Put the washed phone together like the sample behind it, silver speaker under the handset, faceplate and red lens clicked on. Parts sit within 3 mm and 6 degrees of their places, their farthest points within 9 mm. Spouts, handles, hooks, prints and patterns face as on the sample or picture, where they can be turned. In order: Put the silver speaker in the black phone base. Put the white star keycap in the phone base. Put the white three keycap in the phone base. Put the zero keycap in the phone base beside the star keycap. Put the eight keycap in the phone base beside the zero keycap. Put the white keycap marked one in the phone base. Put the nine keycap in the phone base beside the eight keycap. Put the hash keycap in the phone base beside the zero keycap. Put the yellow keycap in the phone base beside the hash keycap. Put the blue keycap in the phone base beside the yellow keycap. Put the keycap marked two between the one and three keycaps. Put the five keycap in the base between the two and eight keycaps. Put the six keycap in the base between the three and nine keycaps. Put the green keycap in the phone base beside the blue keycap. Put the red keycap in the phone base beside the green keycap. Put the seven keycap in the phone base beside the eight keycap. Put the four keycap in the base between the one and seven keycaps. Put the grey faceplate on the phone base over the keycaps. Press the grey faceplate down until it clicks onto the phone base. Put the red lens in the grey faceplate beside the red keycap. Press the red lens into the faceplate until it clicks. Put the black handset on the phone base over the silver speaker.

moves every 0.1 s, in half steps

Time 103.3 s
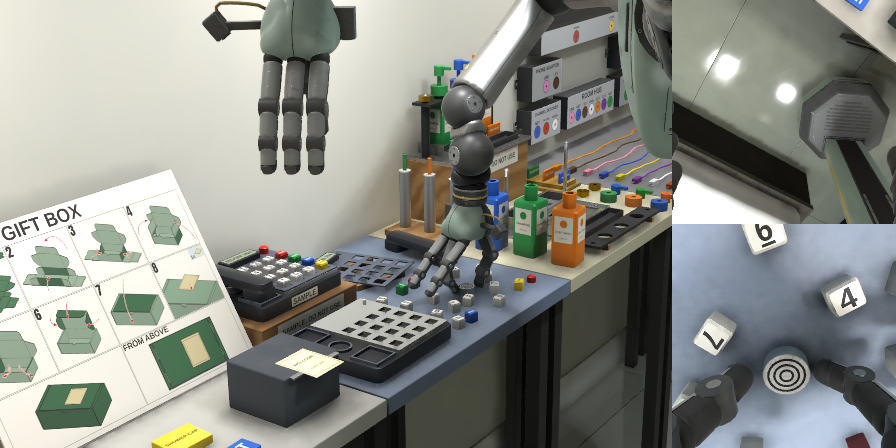C518 R552678711497600498418497443037t500471645i523603629m500526646r477603629e594555752 L490564527501600500517500599126t500576645i523426647m500426647r477426647e561482502

R502506500
R502504500
hold
hold
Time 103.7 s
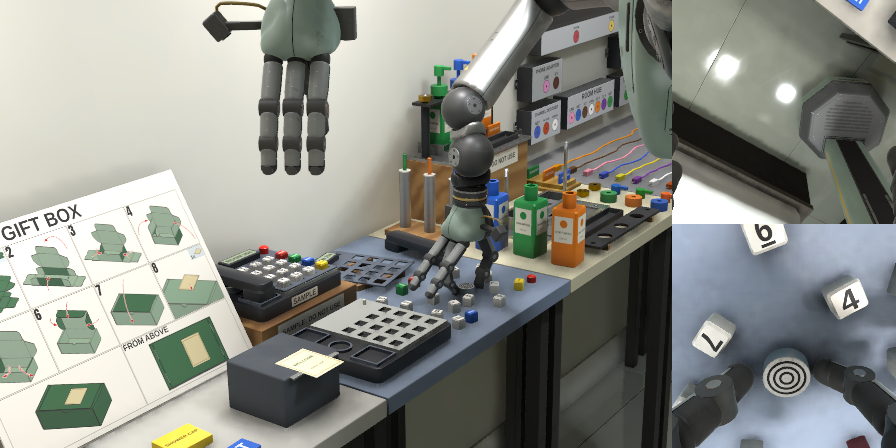C518 R552678711497600499418497442037t500472645i523603629m500526646r477603629e593555752 L490564527501600500517500599126t500576645i523426647m500426647r477426647e561482502

R500498500
R500494500t500501500m500499500
R500496500t500504500m500495500
Rt500505500
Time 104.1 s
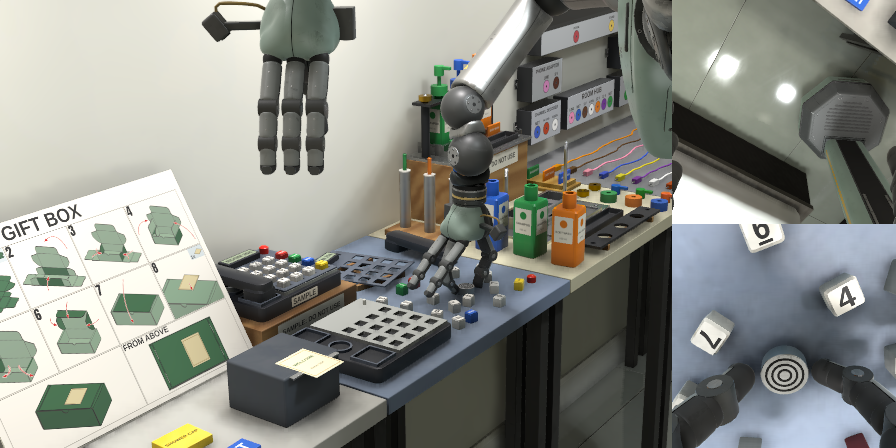C518 R552678711497600498418497443033t500473645i523603629m500524646r477603629e594555752 L490564527501600500517500599126t500576645i523426647m500426647r477426647e561482502

hold
Rt500504500m500496500
Rt500504500m500496500
Rt500502500m500499500
Rt500502499i500498502m500496498r500498502
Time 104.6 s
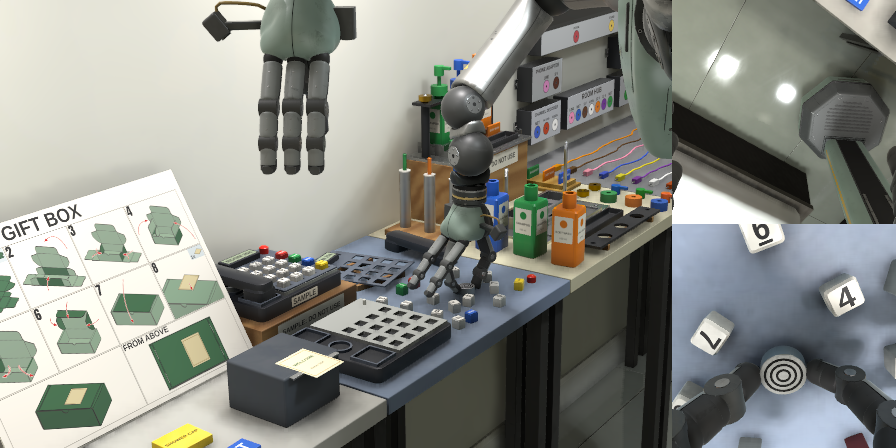C518 R552677711497600498418497443026t500477645i523603629m500521647r477603629e594555752 L490564527501600500517500599126t500576645i523426647m500426647r477426647e561482502

R502496500t500503499i500494505m500494498r500494505
R499480494500498500500t500504499m500493498
R490464486500490500500i500494505m500494499r500494505
R467456458500468500500i500494505r500494505
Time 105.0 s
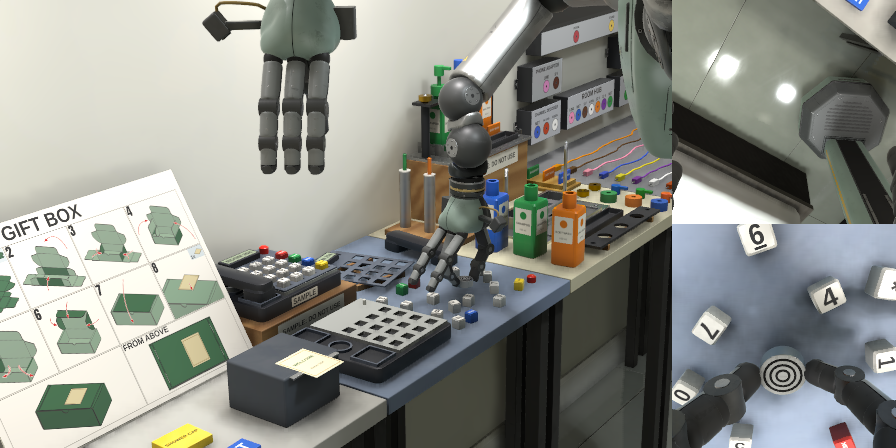C518 R550672709497600498422497438025t500477645i523597634m500520646r477597634e594554752 L490564527501600500517500599126t500576645i523426647m500426647r477426647e561482502

R444456431500446500500i500494505r500494505
R433464417500436500500i500496503r500496503e400488462
R430476412500432500500i500500499r500500499
R430482414500432500500
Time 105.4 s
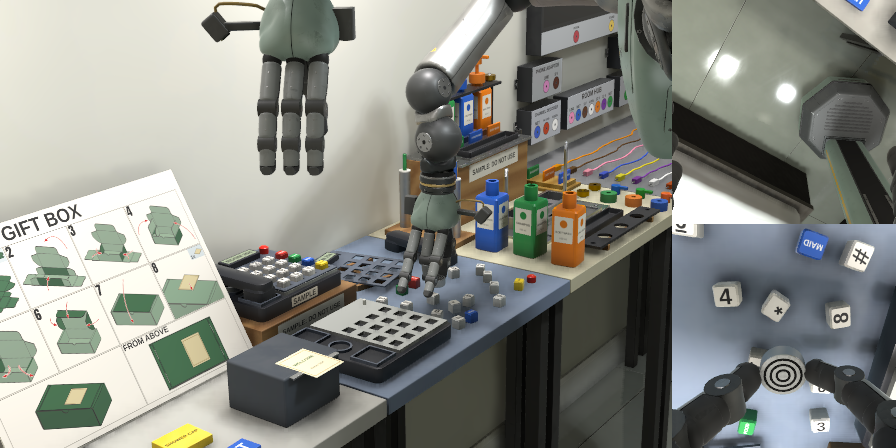C518 R537666694498600497454496411025t500477645i523591638m500520647r477591638e575552745 L490564527501600500517500599126t500576645i523426647m500426647r477426647e561482503

R431486412500432500500
R431488412500432500500
R432490413500432500500e409488419
R430492414500432502500
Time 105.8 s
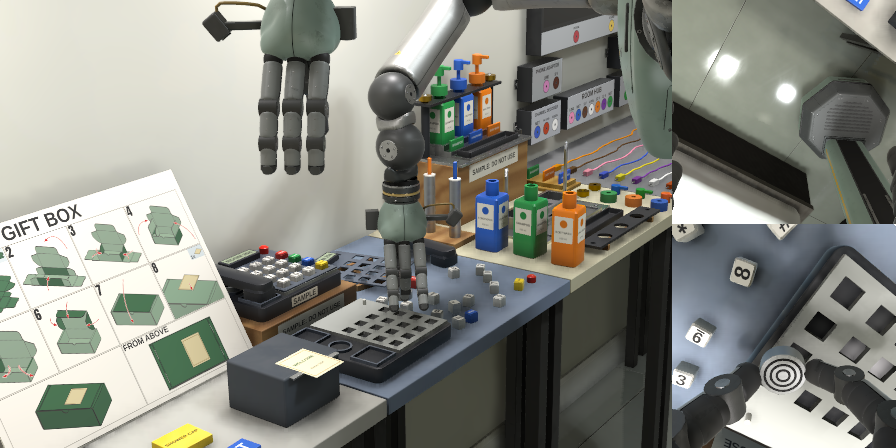C518 R522664675501600496505496400025t500477645i523590639m500520647r477590639e555551729 L490564527501600500517500599126t500576645i523426647m500426647r477426647e561482502

R430494414500432502500
R432496415500434500500
R432498415500434500500
R435500419500436500500
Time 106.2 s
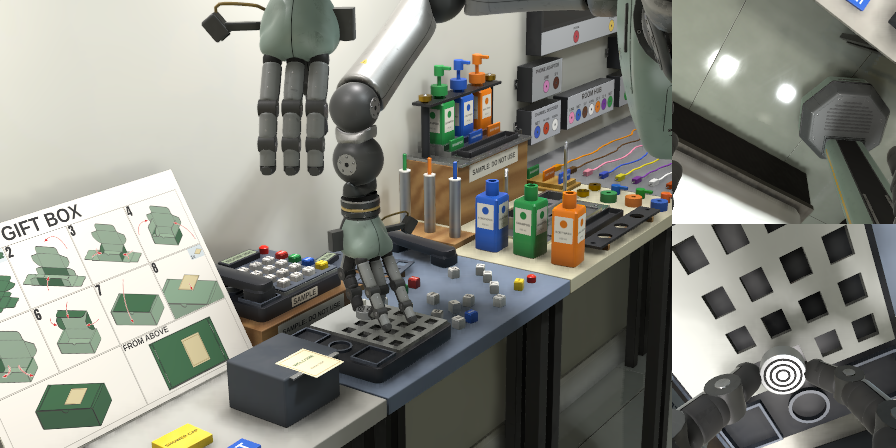C518 R504664653503600498559496419025t500477645i523590639m500520647r477590639e540550708 L490564527501600500517500599126t500576645i523426647m500426647r477426647e561482502

R443504427499442502500e455496400
R459506448499458502500e475500428
R477506471500474502500e487506454
R491504490e494504477
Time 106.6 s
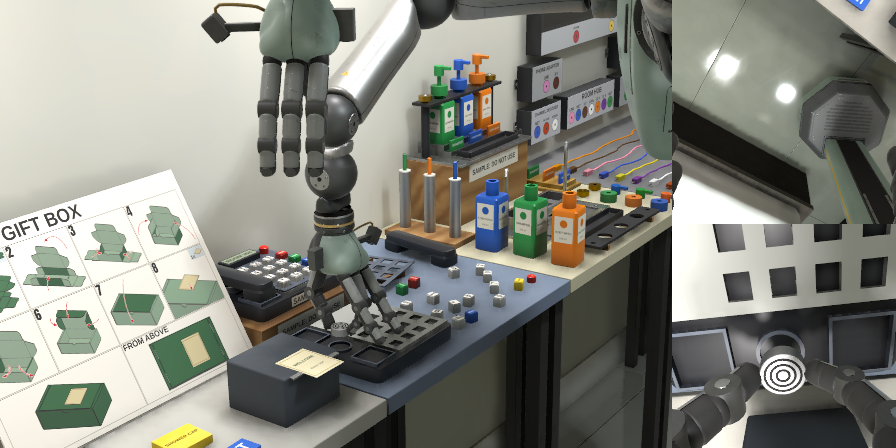C518 R496665643503600498579497439025t500477645i523590639m500520647r477590639e533550692 L490564527501600500517499599126t500576645i523426647m500426647r477426647e562482502

hold
R503498503498500500500
hold
hold
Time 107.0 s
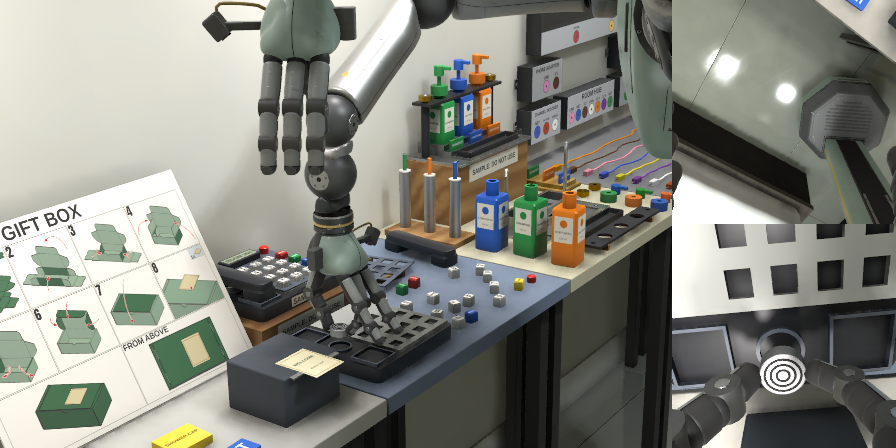C518 R496665643503600497579496439025t500477645i523590639m500520647r477590639e533550691 L490564527501600500517500599126t500576645i523426647m500426647r477426647e561482502

hold
hold
R503500503
R503500505
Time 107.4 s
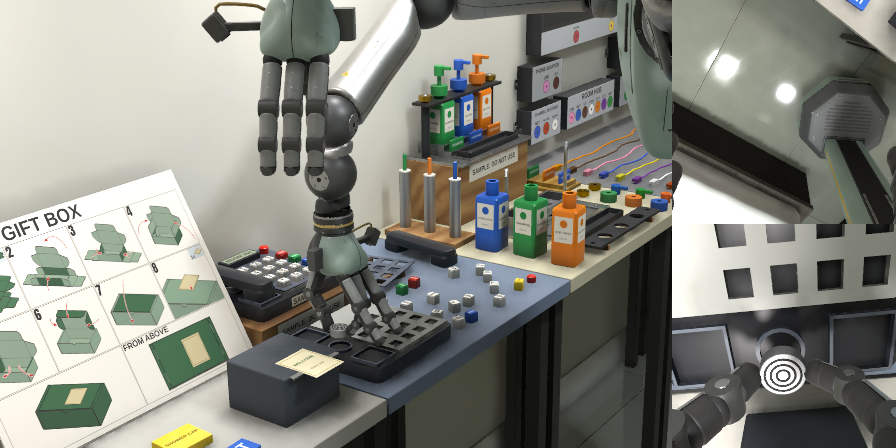C518 R496665643503600497579496439025t500477645i523590639m500520647r477590639e533550691 L490564527501600500517499599126t500576645i523426647m500426647r477426647e561482502

hold
hold
hold
R502508501
R502518501
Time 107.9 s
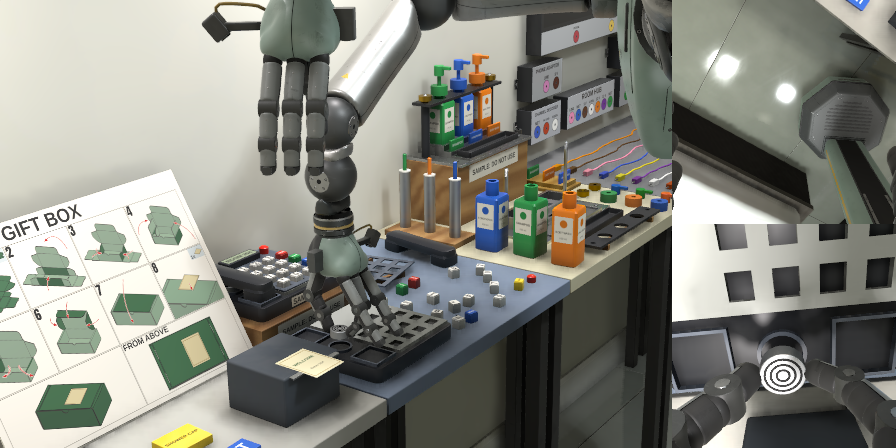C518 R496667643503600498579496439025t500477645i523590639m500520647r477590639e533550692 L490564527501600500517500599126t500576645i523426647m500426647r477426647e561482502

R502520501
R500514500
R502508500
R504506501
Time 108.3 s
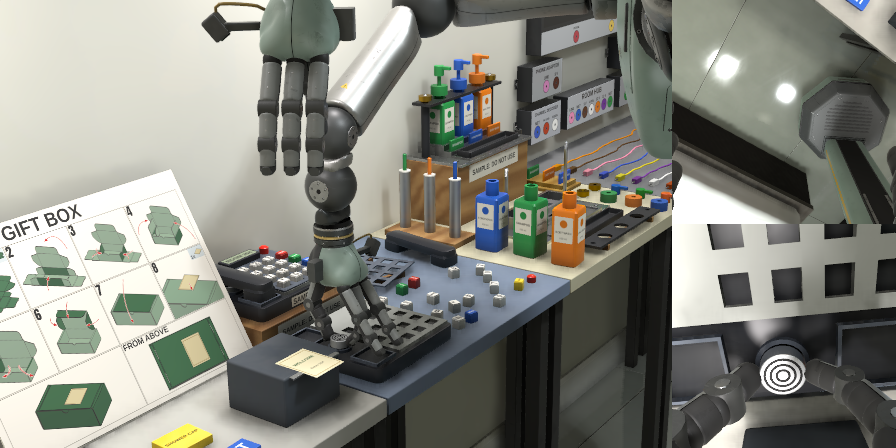C518 R496670643503600498579496439025t500477645i523590639m500520647r477590639e533553690 L490564527501600500517500599126t500576645i523426647m500426647r477426647e561482502

hold
hold
hold
R502500501t500502499i500503498m500497499r500503498
Rt500499500i500501500m500499500r500501500
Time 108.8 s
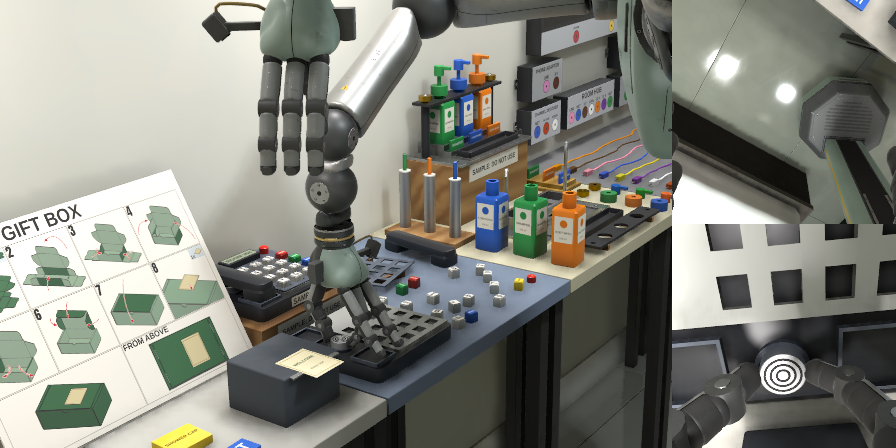C518 R496671643503600497579496439026t500477645i523590639m500520647r477590639e533553690 L490564527501600500517500599126t500576645i523426647m500426647r477426647e561482502

Rm500501500
Rt500499500m500501500
Rt500499500i500499501m500501500r500499501
R502496501t500498500i500500501m500502500r500500501
R508484508500502500500t500497500m500503500
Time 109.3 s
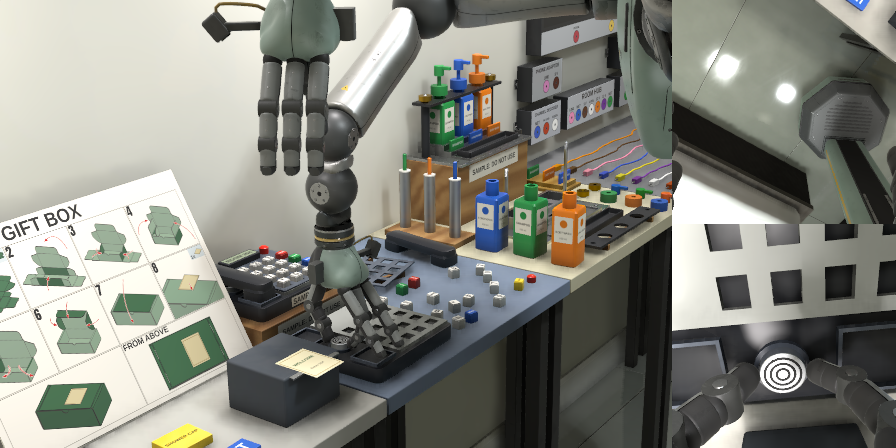C518 R496670643503600498579496439029t500475645i523590639m500522647r477590639e533553690 L490564527501600500517500599126t500576645i523426647m500426647r477426647e561482502

R521472520498506499500t500502500i500511491m500498500r500511491
R548474546498512499500i500512490m500496499r500512490
R573480573497520497500t500505499i500509493m500492498r500509493
R584488585497524497500t500502500i500507494m500499500r500507494
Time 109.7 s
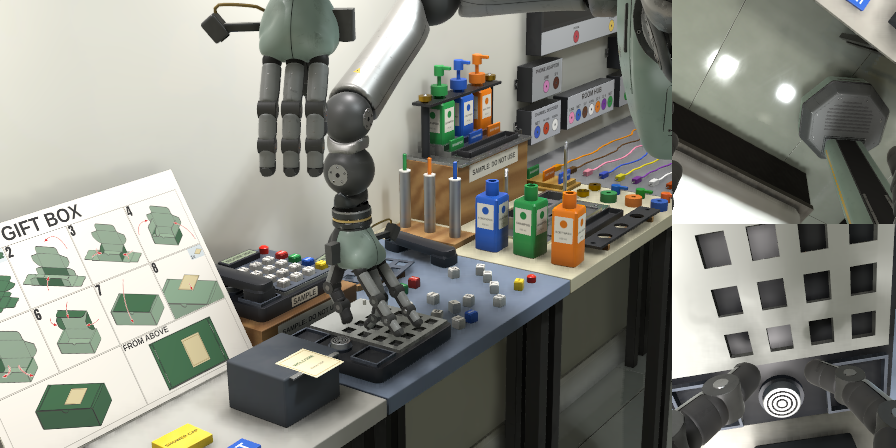C518 R503666650503600496575495434027t500476645i523597634m500520646r477597634e538550705 L490564526501600500517499599126t500576645i523426647m500426647r477426647e561482502

R586496586497526497500t500502500m500498500e554492598
R588502584495526495500m500503501e562494594
R586506582495524495500i500503497r500503497
R584510583497524497500i500503497r500503497
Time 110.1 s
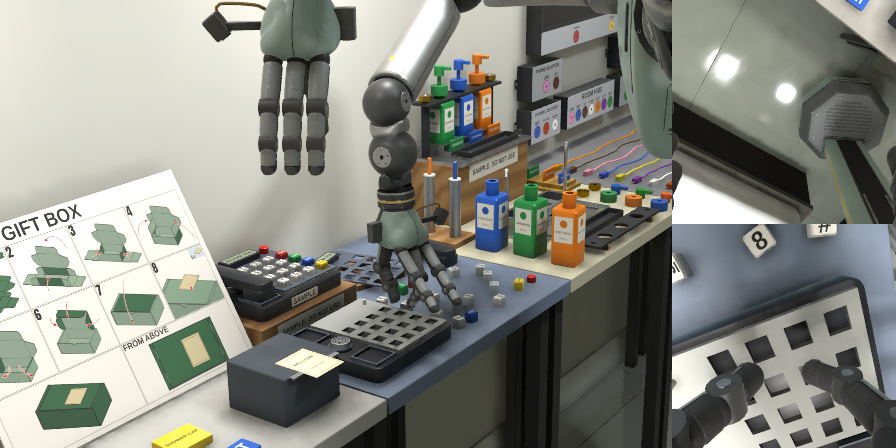C518 R524666671505600492559490420024t500478645i523600631m500520646r477600631e552548726 L490564527501600500517499599126t500576645i523426647m500426647r477426647e561482502

R584512583497524497500m500501500e595520588
R583516581495522497500i500504497r500504497
R575518571495520497500
R553518551498514499500i500502498r500503498
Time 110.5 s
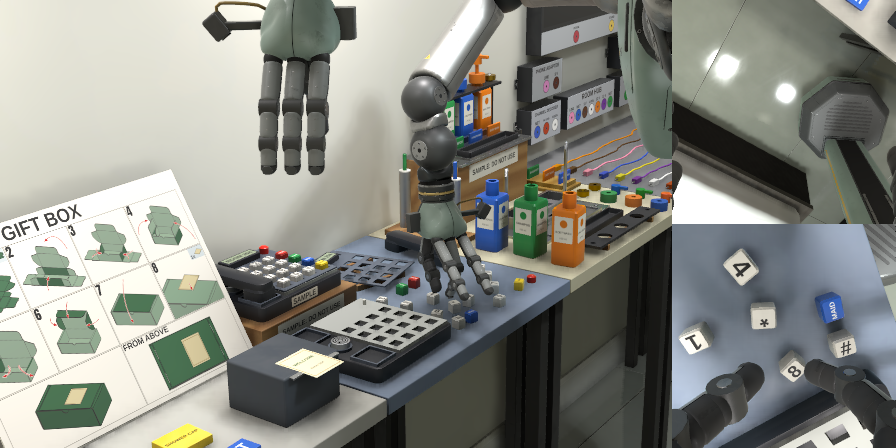C518 R539669686505599488545487412024t500478645i523601630m500520647r477601630e572552743 L490564527501600500517499599126t500576645i523426647m500426647r477426647e561482502

R529514528500508498500
R513508511500504498500e516508508
Rr500499501e507508502
hold
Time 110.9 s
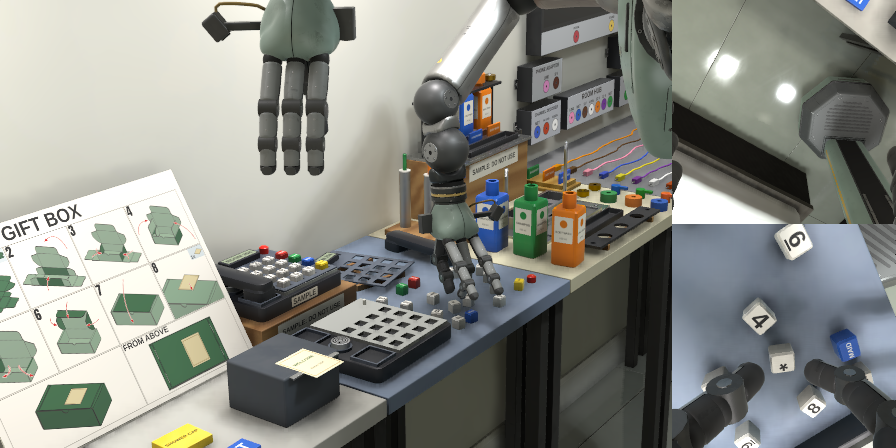C518 R545671692506599487540486409024t500478645i523603629m500520646r477602629e578553746 L490564527501600500517500599126t500576645i523426647m500426647r477426647e561482502

hold
hold
hold
hold
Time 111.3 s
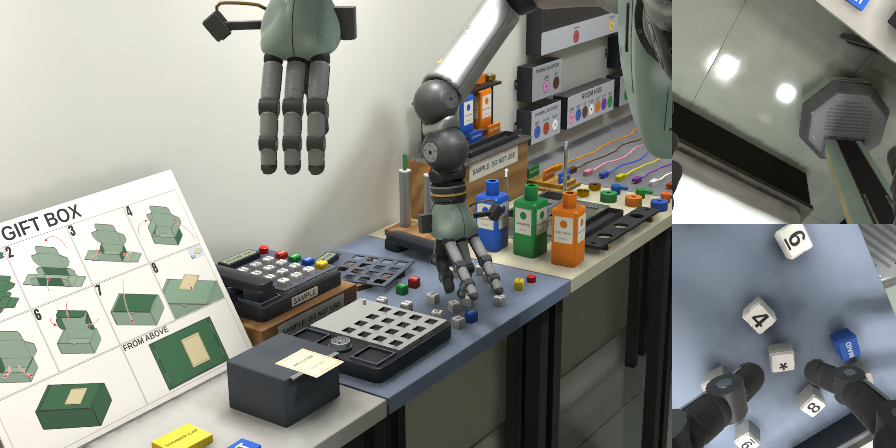C518 R545671692506599487540486409024t500478645i523602629m500520646r477602629e578554746 L490564527501600500517500599126t500576645i523426647m500426647r477426647e561482502

R500498498
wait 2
R502500500
hold
R502506500
